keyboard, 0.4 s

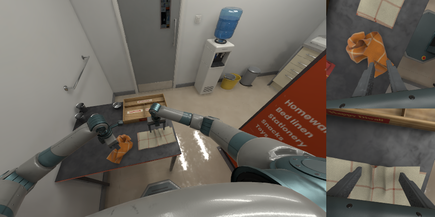R -47 801 437, 0 100 0, 98 0 20, 98. L -295 687 260, 0 100 0, 66 0 -75, 31. Base. Head -12 50. Camera 1634, 0 77 64, 100 0 0

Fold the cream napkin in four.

R> f13 w1
